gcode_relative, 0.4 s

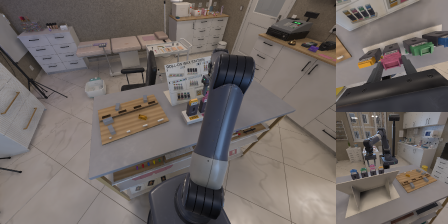R 524 -307 1076, 0 0 -100, 1 -100 0, 53. Base. Head -18 48. Camera 16 127 1575, 64 -21 -74, -32 -95 0

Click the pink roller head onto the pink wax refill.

G91 G1 X-1.0 Y0.3 Z-6.0 A0.0 B0.0 C0.0 S43.6
